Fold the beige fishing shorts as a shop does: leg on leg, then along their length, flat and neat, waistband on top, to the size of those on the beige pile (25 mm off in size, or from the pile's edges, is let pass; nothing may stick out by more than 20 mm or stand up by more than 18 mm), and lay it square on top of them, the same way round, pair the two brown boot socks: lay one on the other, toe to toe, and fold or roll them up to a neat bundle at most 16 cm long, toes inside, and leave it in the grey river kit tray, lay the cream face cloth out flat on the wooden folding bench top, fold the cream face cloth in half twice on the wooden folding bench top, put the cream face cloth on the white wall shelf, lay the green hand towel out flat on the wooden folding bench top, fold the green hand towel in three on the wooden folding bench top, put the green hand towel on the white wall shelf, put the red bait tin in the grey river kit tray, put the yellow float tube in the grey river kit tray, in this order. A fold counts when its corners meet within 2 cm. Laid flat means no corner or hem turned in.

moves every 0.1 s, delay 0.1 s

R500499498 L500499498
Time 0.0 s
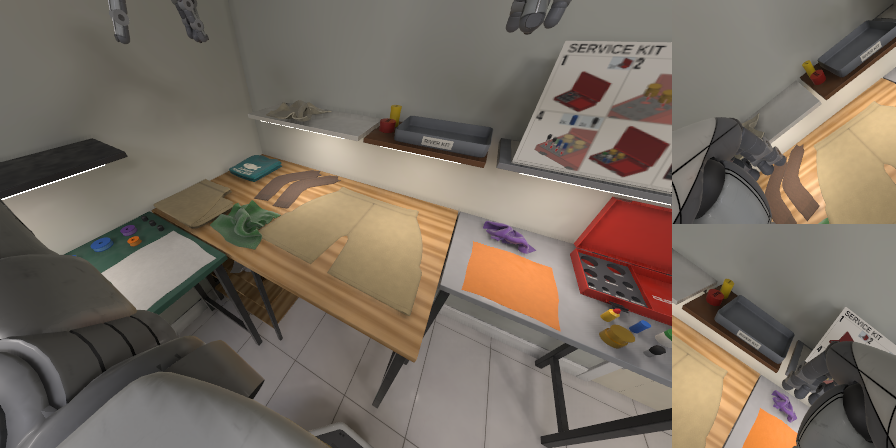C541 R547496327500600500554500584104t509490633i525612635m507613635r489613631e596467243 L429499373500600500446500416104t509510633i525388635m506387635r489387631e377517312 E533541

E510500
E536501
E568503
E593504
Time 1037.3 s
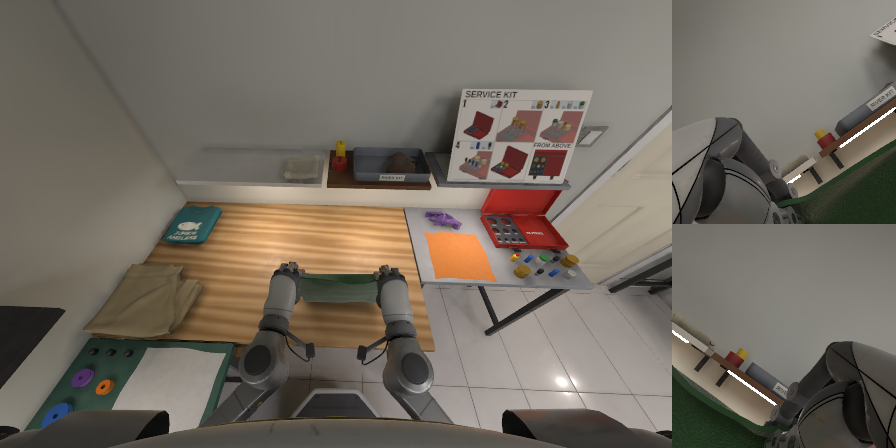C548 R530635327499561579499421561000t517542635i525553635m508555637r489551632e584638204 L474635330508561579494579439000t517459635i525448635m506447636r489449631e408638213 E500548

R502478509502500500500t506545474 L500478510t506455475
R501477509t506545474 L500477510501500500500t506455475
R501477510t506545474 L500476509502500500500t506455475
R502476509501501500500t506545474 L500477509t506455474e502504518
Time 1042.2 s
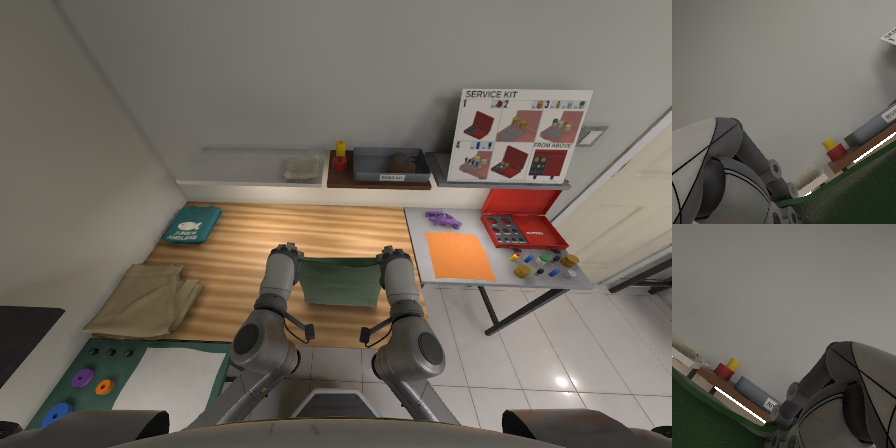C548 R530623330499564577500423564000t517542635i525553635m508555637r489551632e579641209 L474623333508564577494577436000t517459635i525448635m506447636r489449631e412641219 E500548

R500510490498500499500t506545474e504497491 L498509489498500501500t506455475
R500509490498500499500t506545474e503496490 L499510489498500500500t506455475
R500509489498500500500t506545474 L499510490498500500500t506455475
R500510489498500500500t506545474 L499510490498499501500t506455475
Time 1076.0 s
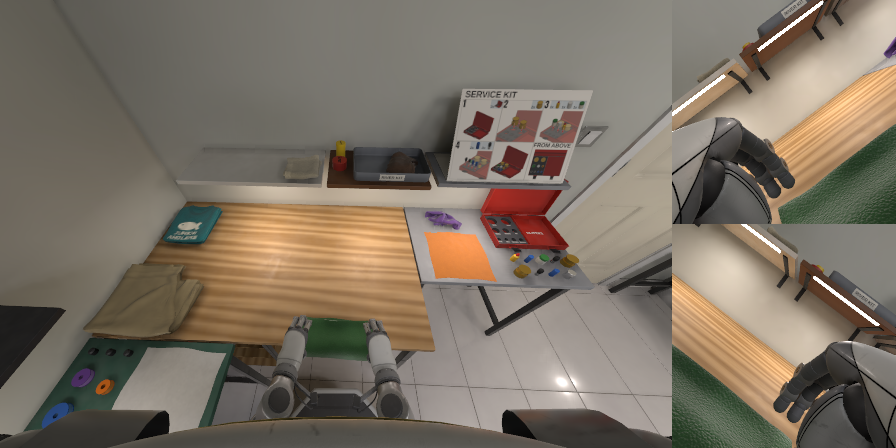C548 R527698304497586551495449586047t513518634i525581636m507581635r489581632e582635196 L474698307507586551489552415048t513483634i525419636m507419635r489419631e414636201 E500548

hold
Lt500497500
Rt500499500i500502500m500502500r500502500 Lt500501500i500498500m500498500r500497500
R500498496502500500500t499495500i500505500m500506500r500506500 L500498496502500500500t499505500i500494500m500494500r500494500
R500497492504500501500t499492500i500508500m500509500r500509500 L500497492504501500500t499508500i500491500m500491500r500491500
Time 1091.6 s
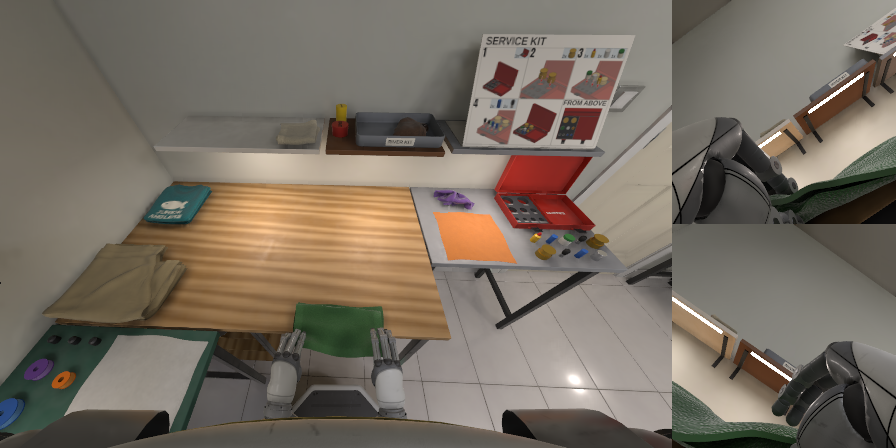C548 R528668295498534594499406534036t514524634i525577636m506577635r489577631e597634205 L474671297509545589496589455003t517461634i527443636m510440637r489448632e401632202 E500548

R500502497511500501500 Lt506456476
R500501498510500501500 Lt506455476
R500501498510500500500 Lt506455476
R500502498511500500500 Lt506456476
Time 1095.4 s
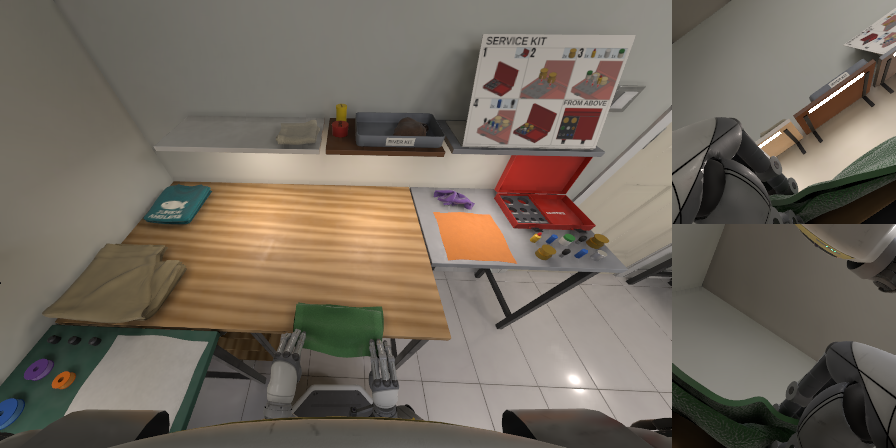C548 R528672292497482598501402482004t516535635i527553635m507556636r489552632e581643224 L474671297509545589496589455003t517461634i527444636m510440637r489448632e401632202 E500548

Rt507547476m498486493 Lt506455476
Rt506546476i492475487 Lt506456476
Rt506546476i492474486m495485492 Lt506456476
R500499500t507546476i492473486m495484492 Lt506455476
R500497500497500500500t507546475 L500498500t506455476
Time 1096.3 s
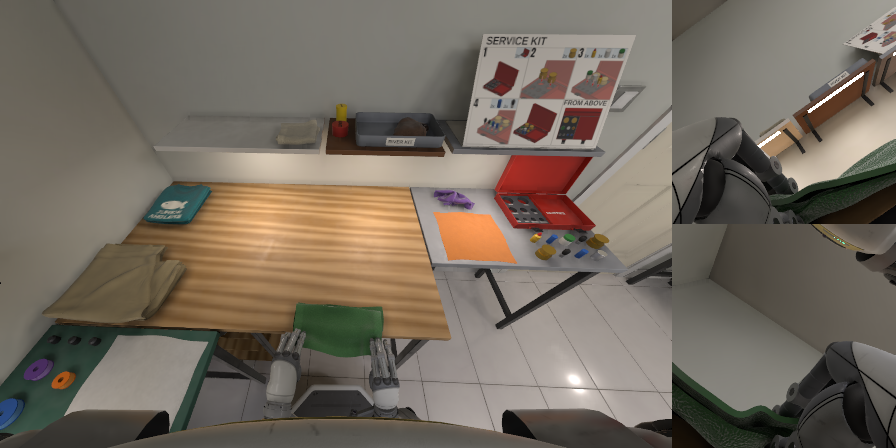C548 R528670293498493600500400493003t516537635i526554636m509556636r489552632e587641217 L474670297509547588496588454003t517461634i527444636m510440637r489448631e401631201 E500548

R501487503486500499500t507548475 L500489502498500500500t506455476
R501487504486500499500t507548475 L500489503498500501500t506455476
R501487504487500500500t507548474m496483491 L500489504498500501500t506455476
R501486505488500500500t507548474 L500488506498500500500t506455476
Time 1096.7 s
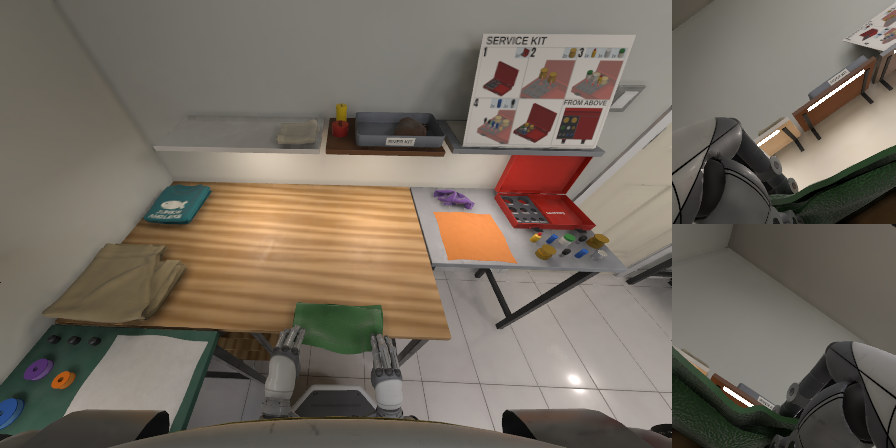C548 R528666294498511599499401511002t516536635i526554636m509556636r489552632e594637212 L474666298509549587495587451003t517461634i526444636m510440637r489448631e400630200 E500548

R501485506488499500500t507548474 L500487507497500500500t506455476
R501485507489499500500t507548474i492474486 L500486507497500500500t506455476
R501484508489500500500t507548474 L500485508497500500500t506455476
R501484510489500500500t507548474 L500485509497500500500t506455476
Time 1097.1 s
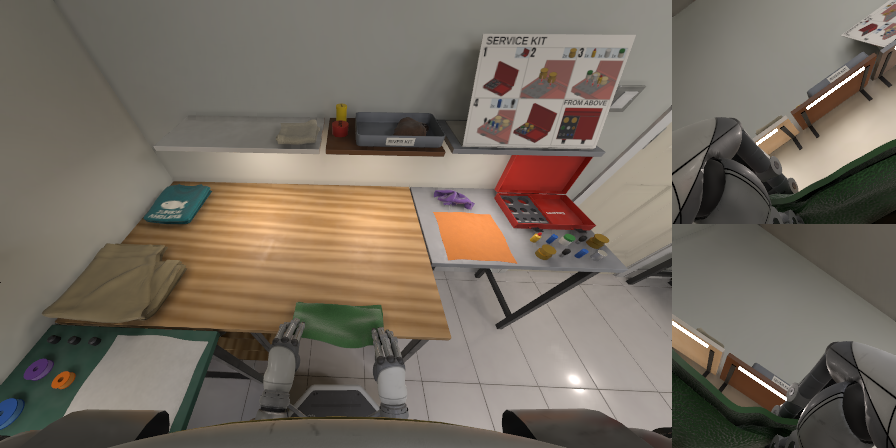C548 R529660297498530595499405530002t516536635i526553636m508556636r489552632e600632206 L474660301508553584495585447003t517462634i526444636m510440637r489448631e400630198 E500548

R501484510489500500500t507549474 L500485510498500501500t506455476
R501484510490500499500t507549474e503494488 L500485510498500501500t506455476
R501484510491500500500t507549474e500496488 L501486510497500500500t506455476e509502494
R501485510492500500500t507549474 L501487510497500500500t506455476e511502494
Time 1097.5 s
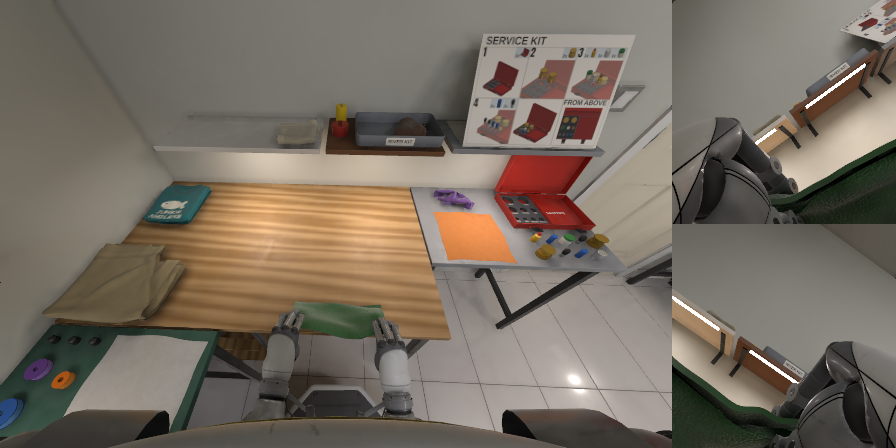C548 R529655301498543590499410543002t516536635i526553635m508555636r489552632e602631202 L474655305508556582494583444003t517462634i526444636m510440637r489448631e401630197 E500548

R502486511494500500500t507549474 L501488511497500500500t506455476
R501487512495500500500t507549474 L500488511498500500500t506455476
R501488513495500500500t507549474 L500488512498500500500t506455476
R501488512494500500500t507549474 L500488512497500500500t506455476
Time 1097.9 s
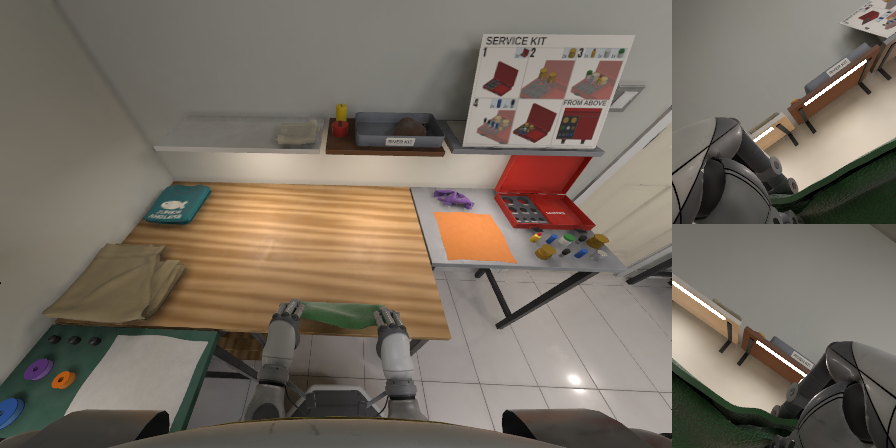C548 R529650306498552585499415552002t516536635i526553635m508555636r489552632e601630200 L474650309508560580494580440003t517462634i526444636m510440637r489448631e406631195 E500548

R501488511494500500500t507549474 L501488511497500500500t506455476
R501487511495500500500t507549474 L501488510498500501500t506455476
R501487511495500500500t507549474 L501487511498500501500t506455476
R501486510496500499500t507549474 L501487510498500500500t506455476
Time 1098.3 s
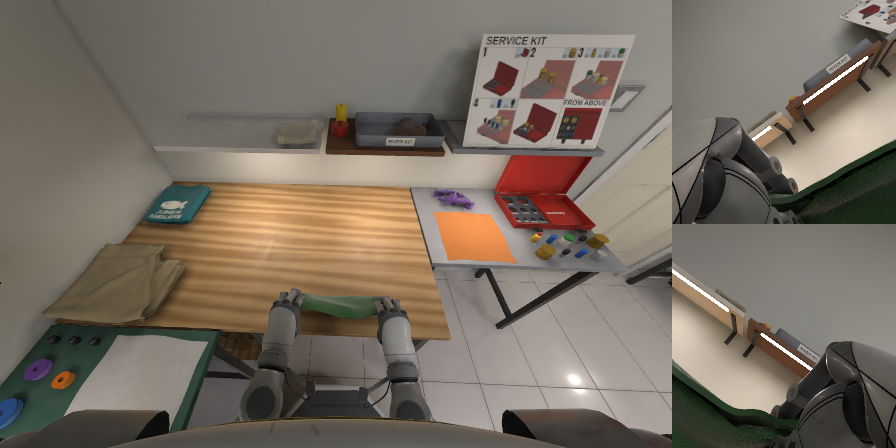C548 R530645311498560580499420560002t516536635i526553635m508555636r489552632e597631198 L475645314508563577493578437003t517462634i526444636m510440637r489448631e412633194 E500548

R500486509496500499500t507549474 L501486509498500500500t506455476
R500486509496500500500t507549474 L500486509498499500500t506455476
R501486509497500500500t507549474 L500486509498499500500t506455476
R501488507498500500500t507549474 L500488507t506455476
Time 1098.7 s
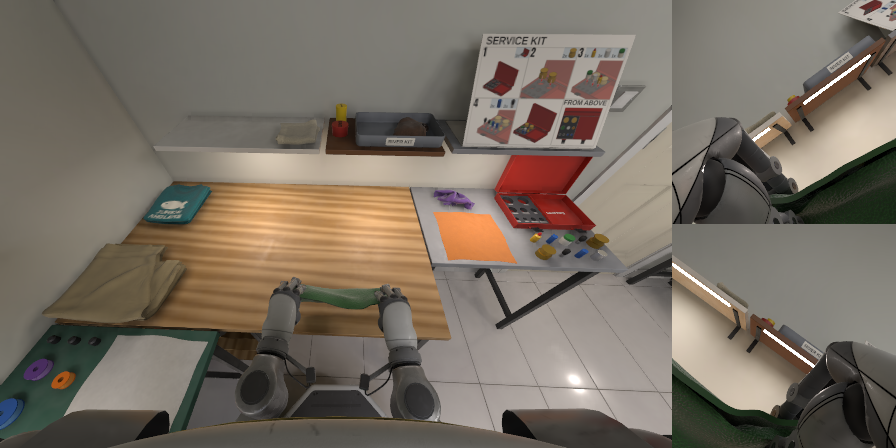C548 R530639315498565576498424565002t516536635i526553635m508555636r489552632e591634198 L475639319507566575494575434003t517462634i526444636m510440637r489448631e421636195 E500548

R500491504498500500500t507549474 L500491504t506455476
R500495502t507549474 L500495502t506455476
Rt507549474 Lt506455476
R500499500t507549474 Lt506455476
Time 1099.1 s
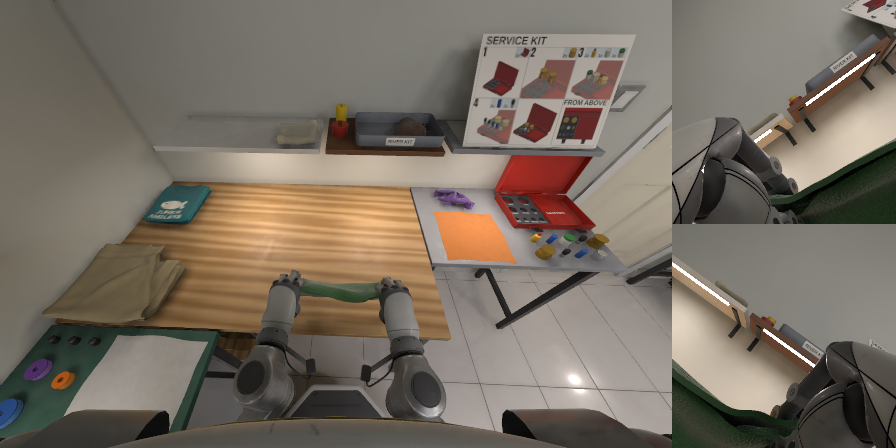C548 R530636317498567574498426567002t516536635i526553635m508555636r489552632e589634198 L475636321507567574494575434003t517462634i526444636m510440637r489448631e422637196 E500548

Rt507549474 Lt506455476
Rt507549474 L500500499499500500500t506455476
Rt507549474 Lt506455476
Rt507549474 Lt506455476
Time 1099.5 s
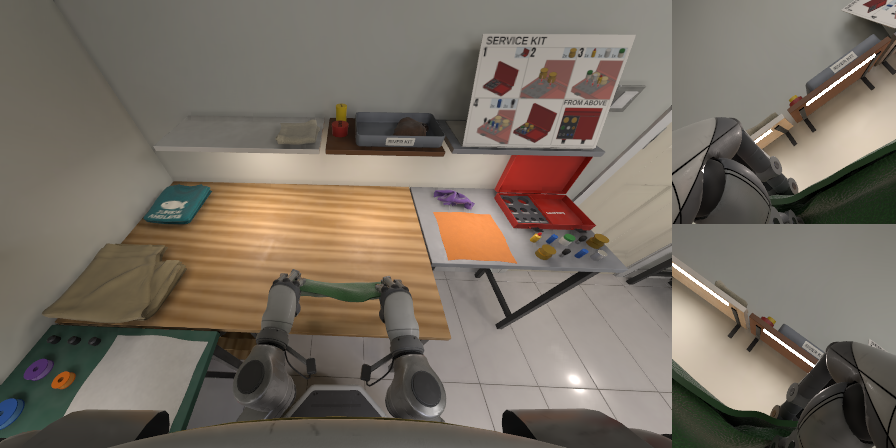C548 R530636317498567575498425567002t516536635i526553635m508555636r489552632e589634199 L475636321507567574494574433003t517462634i526444636m510440637r489448631e422637196 E500548

R500498499t507549474 L500497500t506455476
R500493499t507549474e498494499 L500492500t506455476e501493499
R500485499t507549474e498486499 L500486500t506455476e500485499
R500479500t507549474e498480500 L499480499t506455476e500479499
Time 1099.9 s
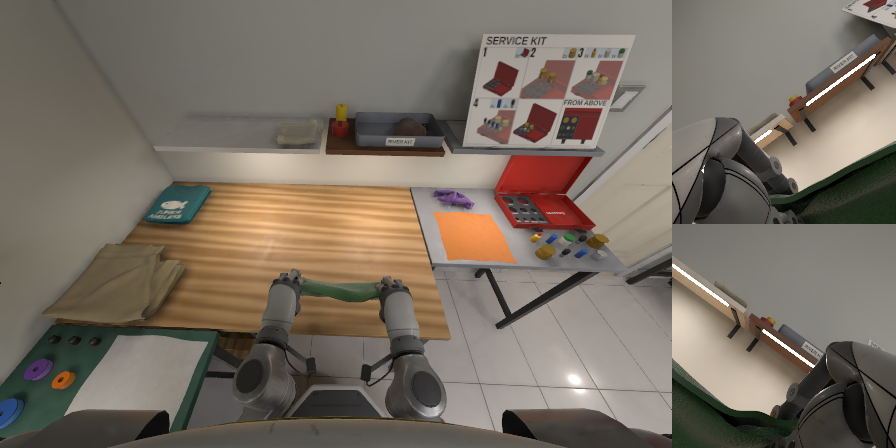C548 R530636317498567575498425567002t516536635i526553635m508555636r489552632e589634198 L475635321507567574494574433003t517462634i526444636m510440637r489448631e423637196 E500548

R500475500t507549474e498479500 L499475499t506455476e500479500
R500473499t507549474e498480500 L500473500t506455476e500479501
R500476499t507549474e499480500 L500476500t506455476e500479501
R500479500t507549474e499480501 L500478500t506455476e500479500
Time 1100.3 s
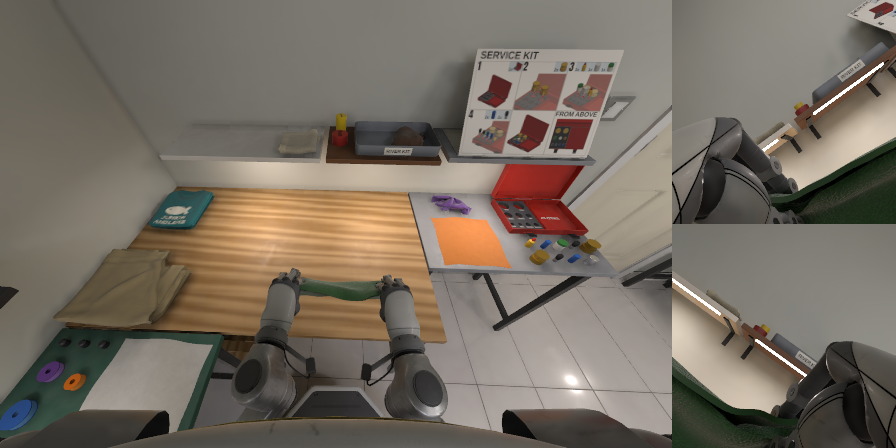C548 R530634317498567575498425567002t516536635i526553635m508555636r489552632e588634198 L475634321507567574494574433003t517462634i526444636m510440637r489448631e423637196 E500548

R500479500t507549474e500480501 L500479500t506455476e500479499
R500479499t507549474e500479500 L500479500t506455476e500479499
R500480499t507549474e500479500 L500480499t506455476e499479499
R500480500t507549474e500480500 L500479499t506455476e499479499
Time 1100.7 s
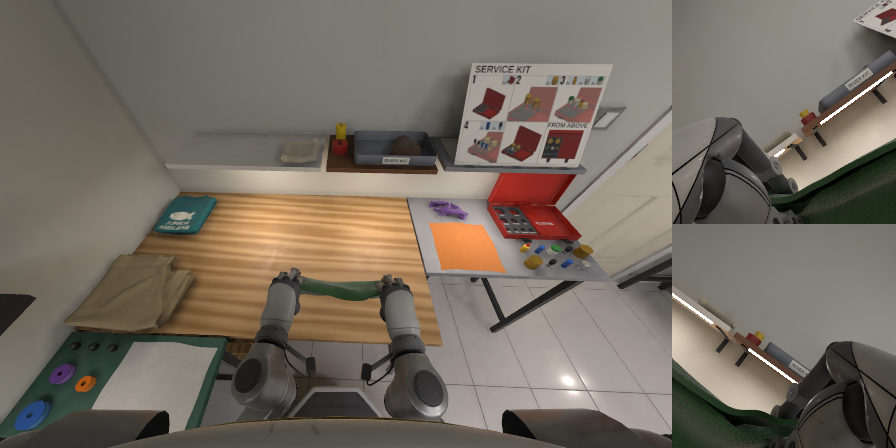C548 R530634317498567575498425567002t516536635i526553635m508555636r489552632e588635198 L475634321507567574494574433003t517462634i526444636m510440637r489448631e423637196 E500548

R500479500t507549474e500480501 L500479500t506455476e500479500
R500480499t507549474e500479500 L499480500t506455476e500479500
R500480499t507549474e500479500 L499481500t506455476e499479499
R500483500t507549474e501479501 L500483499t506455476e499478499
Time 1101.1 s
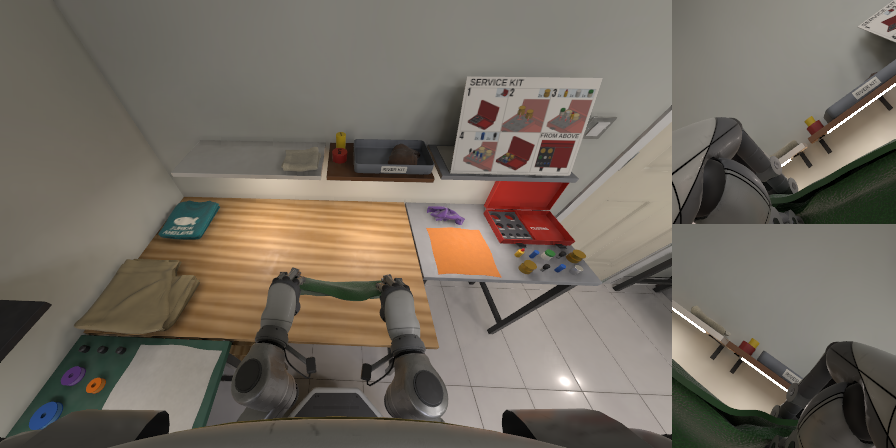C548 R530634317498567575498425567002t516536635i526553635m508555636r489552632e588634198 L475634321507567574494574433003t517462634i526444636m510440637r489448631e423637196 E500548

R500489500t507549474e501483501 L500489499t506455476e499482499
Rt507549474e501492500 Lt506455476e499492499
Rt507549474 Lt506455476
Rt507549474 Lt506455476
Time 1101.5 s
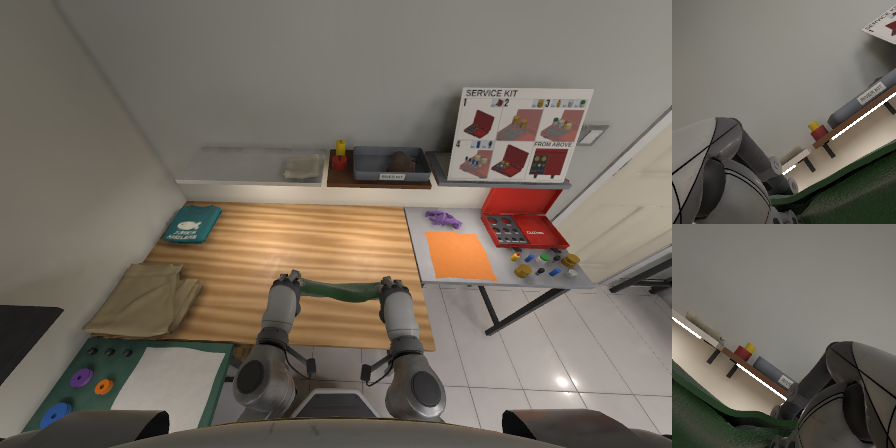C548 R530636317498567575498425567002t516536635i526553635m508555636r489552632e589634198 L475636320507567574494574433003t517462634i526444636m510440637r489448631e422636196 E500548

Rt507549474 Lt506455476
Rt507549474 Lt506455476
Rt507549474 Lt506455476
Rt507549474 Lt506455476
Rt507549474 Lt506455476
Rt507549474 Lt506455476 B503500506
Rt507549474 Lt506455476 B510500520
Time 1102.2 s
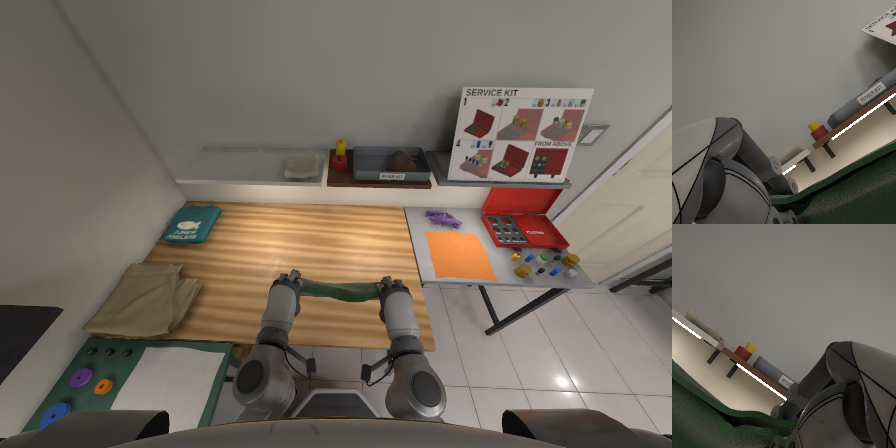C548 R530636317498567575498425567002t516536635i526553635m508555636r489552632e589634198 L475636320507567574494574433003t517462634i526444636m510440637r489448631e422637196 E500548

Rt507549474 Lt506455476 B519499538
Rt507549474 Lt506455476 B527499552
Rt507549474 Lt506455476 B531500560
Rt507549474 Lt506455476 B531500560
